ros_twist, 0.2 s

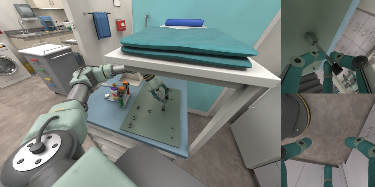R 233 -441 56, 0 0 -100, -3 -100 0, 70, tips 0 -43 147, 38 22 147, -37 21 147. L 500 155 100, 7 -65 -76, 90 -28 33, 9, tips 0 12 146, 12 -7 146, -11 -7 146. Base. Head 34 40. Camera 94 47 482, 63 43 -65, 56 -83 0

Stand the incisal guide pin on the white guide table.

right_twist: {linear: {x: 0.000, y: 0.000, z: 0.000}, angular: {x: 0.00, y: 0.00, z: 0.00}}
right_gripper: {position: 0.070}
right_thumb: {thumb_x: 0.000, thumb_y: 0.000, thumb_z: 0.000}
right_index: {index_x: 0.000, index_y: 0.000, index_z: 0.000}
right_middle: {middle_x: 0.000, middle_y: 0.000, middle_z: 0.000}
left_twist: {linear: {x: 0.004, y: 0.011, z: -0.003}, angular: {x: 0.00, y: 0.00, z: 0.00}}
left_gripper: {position: 0.000}
left_thumb: {thumb_x: 0.000, thumb_y: 0.000, thumb_z: 0.000}
left_index: {index_x: -0.005, index_y: 0.003, index_z: -0.001}
left_middle: {middle_x: 0.000, middle_y: 0.000, middle_z: 0.000}
cmd_vel: {linear: {x: 0.000, y: 0.000}, angular: {z: 0.00}}
head: {pan: 0.00, tilt: 0.00}
